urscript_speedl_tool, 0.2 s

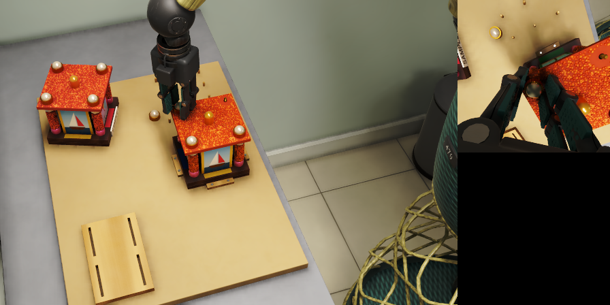R -101 918 915, 0 100 0, 90 0 -44, 28. Camera 1077, 0 76 65, 100 0 0

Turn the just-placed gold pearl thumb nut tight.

speedl(in_tool([0.000, 0.000, 0.000, 0.00, 0.00, -2.18]), a=5)
rq_move(191)
